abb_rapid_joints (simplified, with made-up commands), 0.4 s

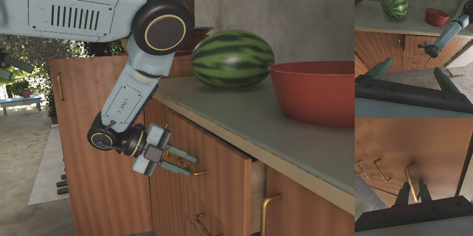R joints 87 44 -140 109 -153 94 55, 425 -423 73, 45 -75 -49, 36 -35 86, 25. L joints 67 46 -75 143 43 -49 -139, 342 -4 303, 40 -78 -47, -89 -45 -1, 110. Torso joints 203. Camera -181 -681 367, 88 40 -26, 41 -91 -4
T_ROB_R: MoveAbsJ [87.2,44.3,-140.2,109.2,-152.8,93.7,54.6], v10, fine, tool0;
T_ROB_R: g_MoveTo 24.9;
T_ROB_L: MoveAbsJ [67.4,46.4,-75.0,143.0,42.8,-49.5,-139.4], v10, fine, tool0;
T_ROB_L: g_MoveTo 110.0;
Set_torso [202.6];

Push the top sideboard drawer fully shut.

T_ROB_R: MoveAbsJ [85.1,48.6,-134.9,101.9,-156.2,87.9,46.6], v150, fine, tool0;
T_ROB_R: g_MoveTo 25.7;
T_ROB_L: MoveAbsJ [67.6,46.3,-75.0,142.9,43.1,-49.6,-139.4], v10, fine, tool0;
Set_torso [201.5];
